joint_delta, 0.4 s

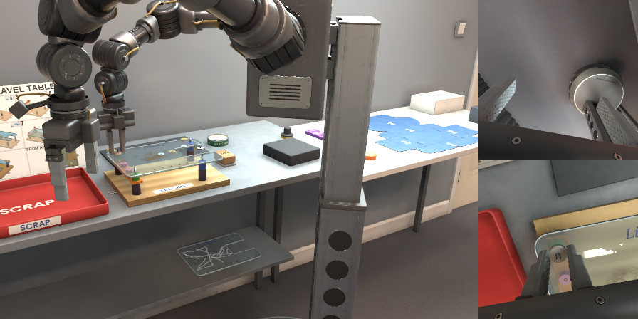R joints 91 3 -113 76 -67 6 33, 557 -63 950, 0 0 -100, -76 -65 0, 24. L joints -31 120 17 118 -62 14 134, 396 494 1102, 0 0 -100, 0 -100 0, 110. Torso joints 843. Base. Camera -4 1234 1453, 13 -92 -36, -99 -15 2

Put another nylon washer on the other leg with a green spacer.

R505503503506496502502508 B500500500
